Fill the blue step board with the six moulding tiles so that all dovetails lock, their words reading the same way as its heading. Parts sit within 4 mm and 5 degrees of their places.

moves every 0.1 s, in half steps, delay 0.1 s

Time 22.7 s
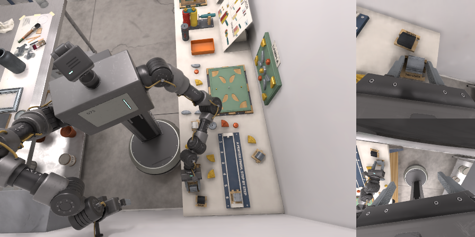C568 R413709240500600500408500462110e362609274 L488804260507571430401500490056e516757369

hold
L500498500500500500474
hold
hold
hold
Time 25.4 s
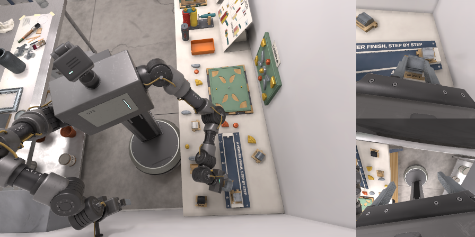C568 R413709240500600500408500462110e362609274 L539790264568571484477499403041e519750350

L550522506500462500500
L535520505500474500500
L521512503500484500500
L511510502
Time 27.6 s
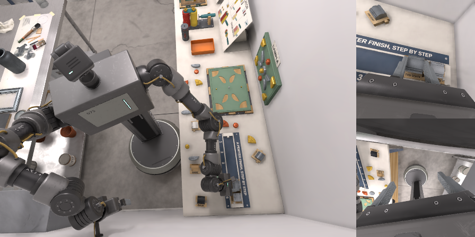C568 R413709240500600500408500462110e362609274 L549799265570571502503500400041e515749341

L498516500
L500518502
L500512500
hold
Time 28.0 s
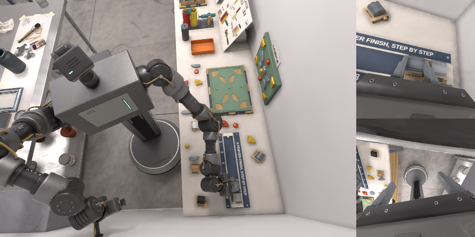C568 R413709240500600500408500462110e362609274 L549802265570571502503500400041e514749341

hold
hold
L500502500500500502515
hold
hold
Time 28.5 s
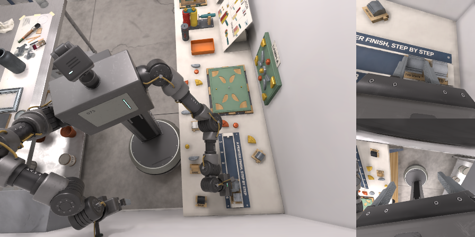C568 R413709240500600500408500462110e362609274 L549802265570571502504500400042e514749341

hold
hold
hold
L500486500
L500464500
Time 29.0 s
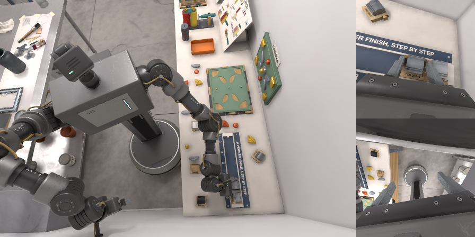C568 R413709240500600500408500462110e362609274 L549802265570571502503500400056e514750341

L507446507500502500500
L517442518500508500500
L534452535500518498508
L551470551500528498500
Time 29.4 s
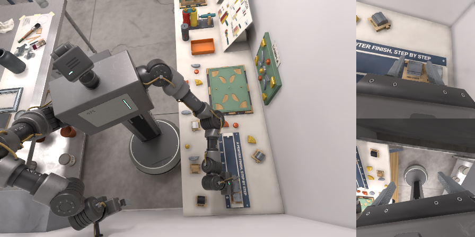C568 R413709240500600500408500462110e362609274 L551793267570571500500500400056e517748344

L565486565500536498500
L572496571500540500500
L576500573500542500500e504524625
L577498575500542498500e485528620
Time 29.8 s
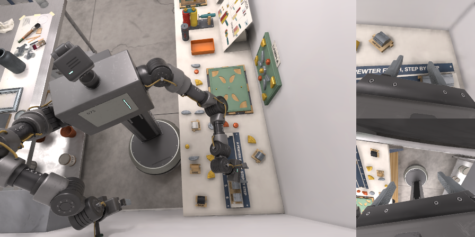C568 R414709240500600500408500462110e362609274 L563790280568571483477500403064e523750363

L577498575500542498500e475526609
L577496577499542496500e481514598
L573508575500540498500
L566524568500536498500
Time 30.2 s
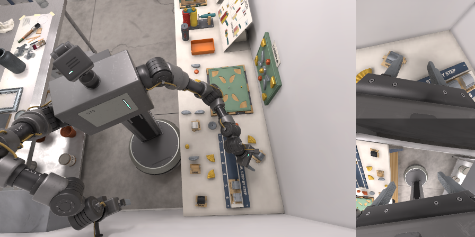C568 R413709240500600500408500462110e362609274 L577790294562570465450500413064e519755384

L551534555498530500500
L537532539498522500500
L522522523500512500500
hold
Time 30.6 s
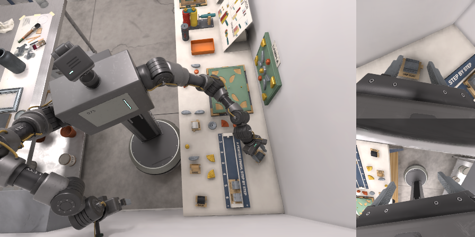C568 R414709240500600500408500462110e362609274 L586796304554570453435500424064e522751397

hold
L498498500500500500500
hold
hold
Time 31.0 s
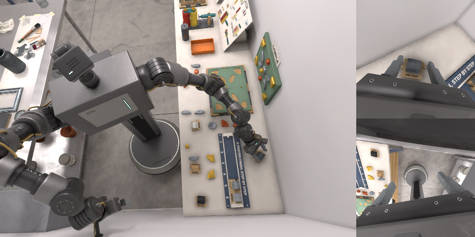C568 R413709240500600500408500462110e362609274 L587796305554570453434500425064e522750398

L502518498
L502534498500500500492e489512492
L500538498
L500528498
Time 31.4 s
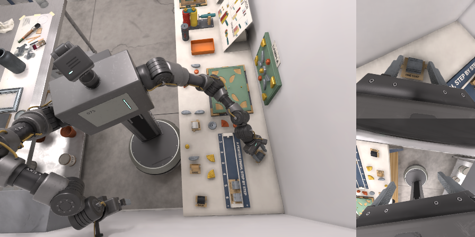C568 R413709240500600500408500462110e362609274 L587800305554570453434500425064e521751397

L500518500
L500510502
L498504502
L498502500
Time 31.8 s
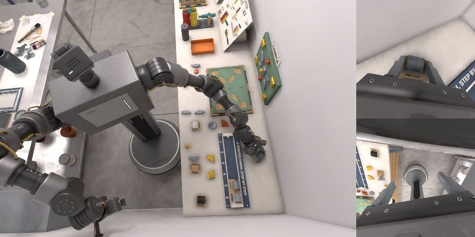C568 R413709240500600500408500462110e362609274 L587804305554570453434500425056e520752396

hold
L500500500500500500474
hold
hold
hold
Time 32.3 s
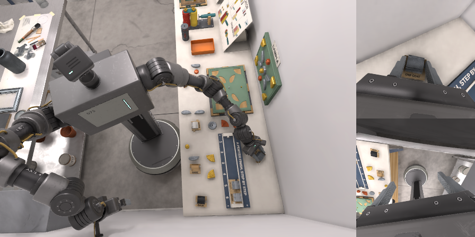C568 R413709240500600500408500462110e362609274 L587804305554570453434500425042e520752396

hold
hold
L500470500
L498442498
L487428492500492500500e506496501
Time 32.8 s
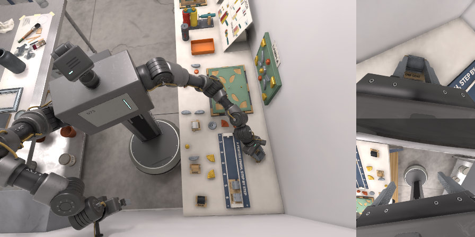C568 R413709240500600500408500462110e362609274 L587803305554570453434500425041e520752396

L471440482500484500500e492512485
L451458469500472500500
L435474458500462500500
L417490448500454500500
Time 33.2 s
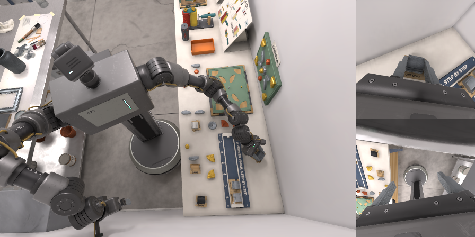C568 R413709240500600500408500462110e362609274 L583791302558570458442500419041e520753394

L410496445500452500500
L407502448500450500500
L409502452500450500500
L416508455500454500500
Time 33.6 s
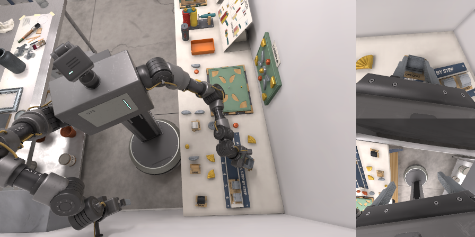C568 R413709240500600500408500462110e362609274 L566790291568570478469500405041e523752381

L425512459500460500500
L440518467500468500500
L456520477500476502500
L473518486500486502500
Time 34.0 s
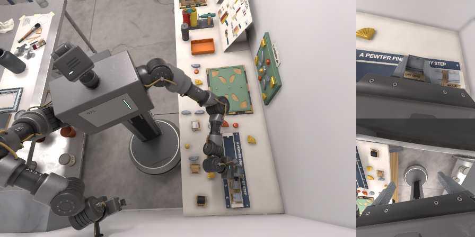C568 R413709240500600500408500462110e362609274 L552792284572570497497499400041e525748362

L485516492500492502500
L495520497
L498526498
L500522500
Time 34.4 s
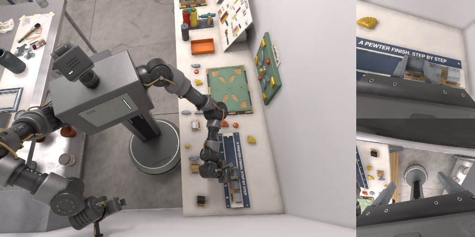C568 R413709240500600500408500462110e362609274 L548795281571570503504500400041e522749356

hold
hold
hold
L500502502
L500504502
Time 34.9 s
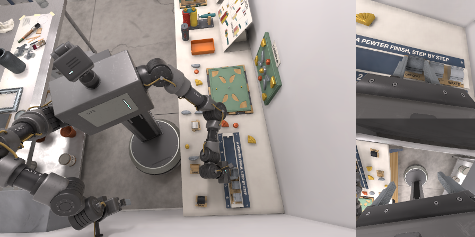C568 R413709240500600500408500462110e362609274 L548798281571570502504500400041e521750356

L500508502
L500512500
L498518500
L498518500
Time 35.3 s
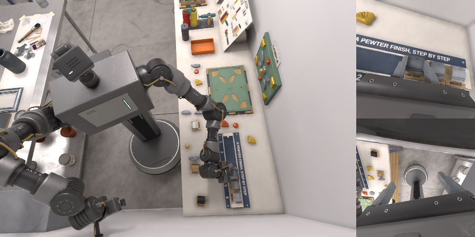C568 R413709240500600500408500462110e362609274 L548800282571570503504500400041e521750356

L498512500500502500500
L500504500
hold
L500502500500500500500
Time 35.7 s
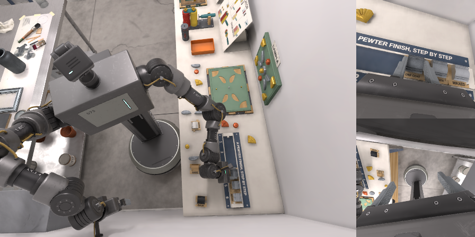C568 R413709240500600500408500462110e362609274 L548802282571570502503500400041e520751356

hold
hold
L500502500500500500515
hold
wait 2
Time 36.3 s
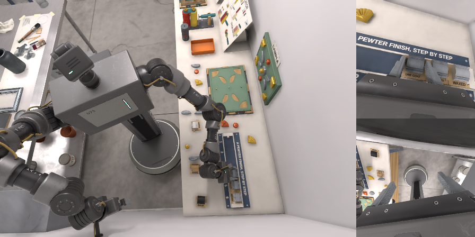C568 R413709240500600500408500462110e362609274 L548802282571570502503500400056e520751356

L500496500
L500476500
L498454498
L486440490
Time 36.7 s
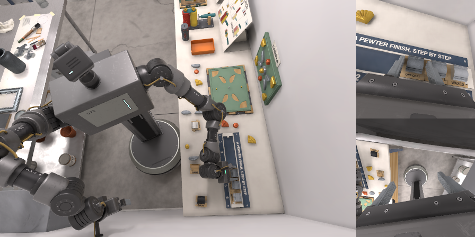C568 R413709240500600500408500462110e362609274 L548800282571570502503500400056e521751356

L468444479500502500508
L445460462500504500500
L427478451
L413492439500504500500
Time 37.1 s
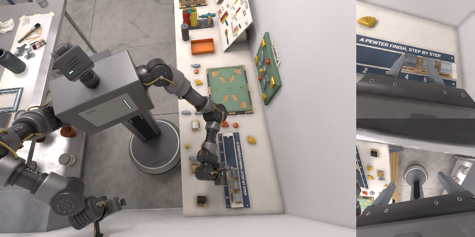C568 R413709240500600500408500462110e362609274 L541790277571570501501500400062e521749353

L406498434500506502500
L402500433500508502500
L400500433500506502500
L402500433500506500500
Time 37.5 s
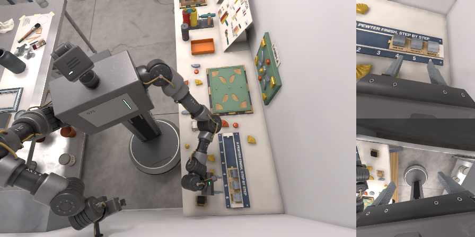C568 R413709240500600500408500462110e362609274 L524790264571571498498500400064e513749339

L402502435500506500500
L411516439500506502500
L423530448500506502500
L441534463
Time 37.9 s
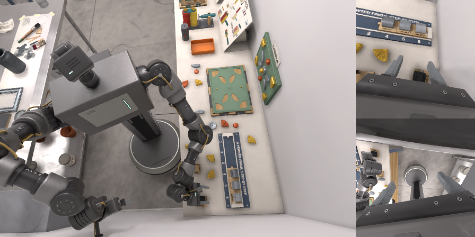C568 R413709240500600500408500462110e362609274 L506792251570571496494500400064e501749326

L459526474
L480516487
hold
hold
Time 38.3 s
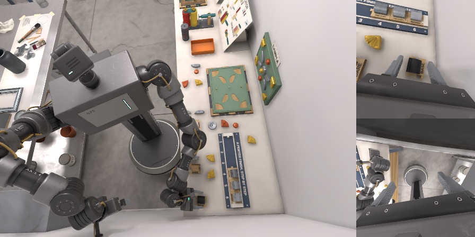C568 R413709240500600500408500462110e362609274 L499797246570571495493500400064e492749320

hold
hold
L502518498500502500500
L504534497500502502492
L502538498
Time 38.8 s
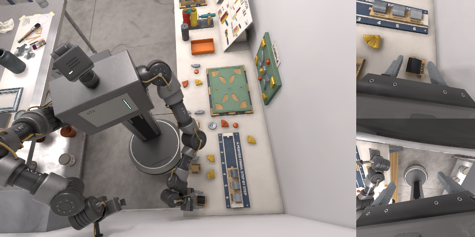C568 R413709240500600500408500462110e362609274 L499799246570571495492500400064e492749320

L502528498
L500518500
L500510500
L500504500
